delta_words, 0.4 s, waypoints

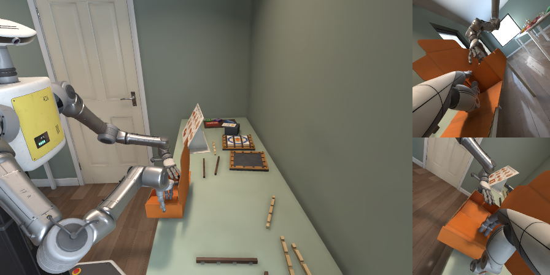R -196 657 823, 1 100 0, 13 0 99, 65, tips 12 10 134, 25 92 135, 6 90 134, -19 156 105. L -214 751 1118, 25 86 -45, -31 51 80, 54, tips 29 -91 95, 26 -156 103, 4 -166 110, -20 -161 100. Base. Camera 1524, -1 39 92, 100 2 0

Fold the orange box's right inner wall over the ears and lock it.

R right 4 down 13 away 3 ccw 2 tipleft 1 close 16t502510500i500492500m500494501r507452526 L left 1 down 5 tipaway 1 close 2t500500500i503501501m500500500r499503503
